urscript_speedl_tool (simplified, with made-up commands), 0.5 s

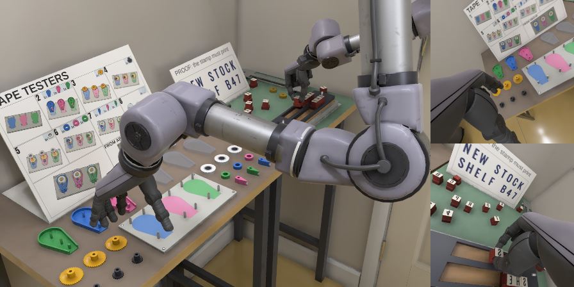R 232 635 1333, 9 99 -7, -56 11 82, 4, tips 14 32 124, 21 58 125, 5 45 62, -12 43 55, -28 40 51. L -139 541 663, 18 98 -8, 83 -19 -53, 96, tips 15 12 123, 26 -105 124, 5 -106 125, -16 -106 122, -40 -102 103. Base. Camera 708, -1 51 86, 100 2 0

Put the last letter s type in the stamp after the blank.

right: speedl(in_tool([-0.004, 0.001, 0.003, -0.01, 0.01, 0.02]), a=5)
right: rq_move(255)
right: set_thumb([0.000, 0.000, 0.000])
right: set_index([0.000, 0.000, 0.000])
right: set_middle([0.000, 0.000, 0.000])
right: set_ring([0.000, 0.000, 0.000])
right: set_little([0.000, 0.000, 0.000])
left: speedl(in_tool([0.000, 0.000, 0.000, 0.00, 0.00, 0.00]), a=5)
left: rq_move(0)
left: set_thumb([0.000, 0.000, 0.000])
left: set_index([0.000, 0.000, 0.000])
left: set_middle([0.000, 0.000, 0.000])
left: set_ring([0.000, 0.000, 0.000])
left: set_little([0.000, 0.000, 0.000])
set_base([0.000, 0.000, 0.000])
